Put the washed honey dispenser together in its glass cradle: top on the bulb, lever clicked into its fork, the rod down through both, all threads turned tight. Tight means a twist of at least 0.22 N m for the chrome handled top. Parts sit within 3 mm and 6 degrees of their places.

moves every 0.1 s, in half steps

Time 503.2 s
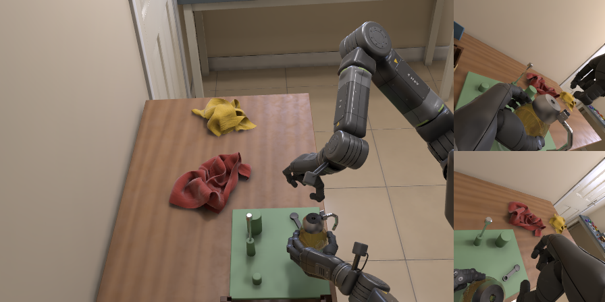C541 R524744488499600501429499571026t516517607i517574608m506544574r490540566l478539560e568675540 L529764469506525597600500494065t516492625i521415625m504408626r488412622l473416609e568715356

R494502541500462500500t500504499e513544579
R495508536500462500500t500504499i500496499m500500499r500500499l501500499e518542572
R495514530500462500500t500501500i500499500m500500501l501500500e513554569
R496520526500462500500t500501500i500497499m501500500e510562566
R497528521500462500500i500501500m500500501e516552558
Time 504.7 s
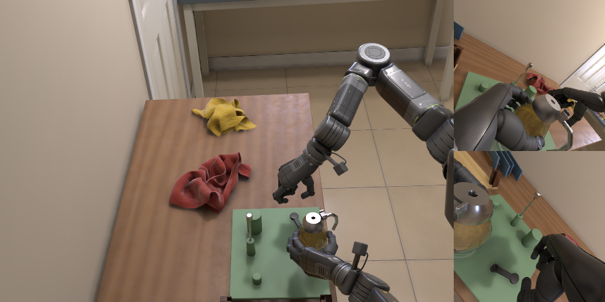C541 R521770504500600500404499471021t516521606i517572607m506544575r490540566l479539560e583714580 L529764469506526597600500494065t516492625i521415625m504408626r488412622l473416609e568715356

R501538512500462500500e526538520
R500542510500464500500e517532512
R500548508500472500500
R501548506500482500500
R500540502
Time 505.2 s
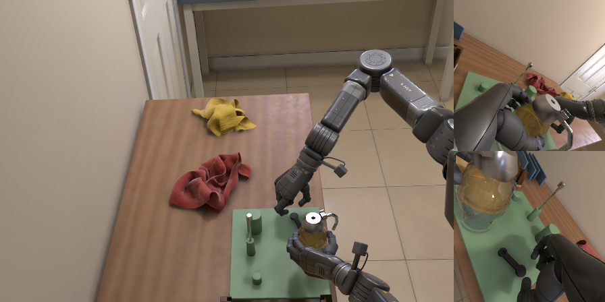C541 R520782507500600500414500448021t516521606i517572607m506544575r490540566l479539560e587721583 L529764469506526597600500494065t516492625i521415625m504408626r488412622l473416609e568715356

R502528500
hold
hold
R501498498
R501498498
R501502498
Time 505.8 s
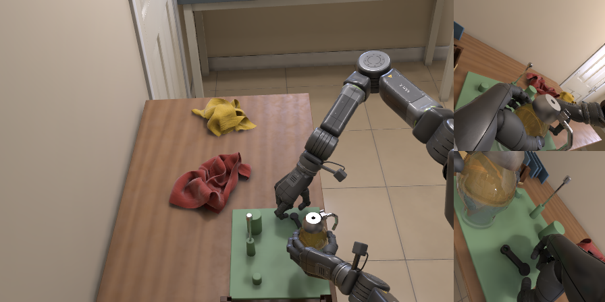C541 R520785507500600500414500448021t516521606i517572607m506544575r490540566l479539560e586722582 L529764469505526597600500494065t516492625i521415625m504408626r488412622l473416609e568715356

R501510496
R499516496t501504500i501496500
R500516498t501505500
R502512500i501495500
R502506500t500503500i500495500
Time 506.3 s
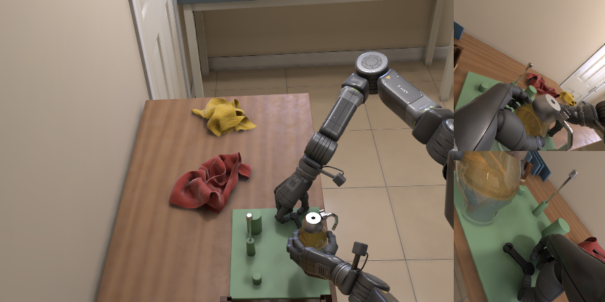C541 R520789506500600500414500448015t517525606i518568607m506544575r490540566l479539560e585723582 L529764469506526597600500494065t516492625i521415625m504408626r488412622l473416609e568715356

hold
Rt500502500i500496501
Rt500502500i500496501
Rt500503500i500496500
Rt500500499i500499500m500500499
